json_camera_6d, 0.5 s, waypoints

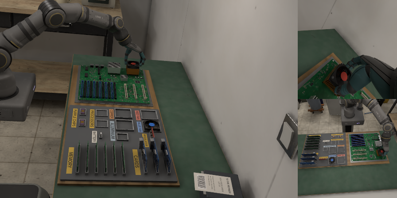R -74 -174 1734, -13 86 49, 98 5 17, 57, tips 13 4 105, 20 73 106, 5 74 105. Base. Camera 798, 13 -86 -49
{"arm": {"position": [-0.074, -0.174, 1.734], "rotation": [-0.123, -0.509, 0.852, 0.983, 0.054, 0.174], "gripper": 0.057, "thumb": [0.013, 0.004, 0.105], "index": [0.020, 0.073, 0.106], "middle": [0.005, 0.074, 0.105]}, "base": [0.000, 0.000, 0.000]}

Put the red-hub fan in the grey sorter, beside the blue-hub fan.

{"arm": {"position": [-0.072, -0.183, 1.728], "rotation": [-0.123, -0.509, 0.852, 0.983, 0.054, 0.174], "gripper": 0.038, "thumb": [0.014, 0.023, 0.103], "index": [0.019, 0.064, 0.106], "middle": [0.005, 0.062, 0.103]}, "base": [0.000, 0.000, 0.000]}
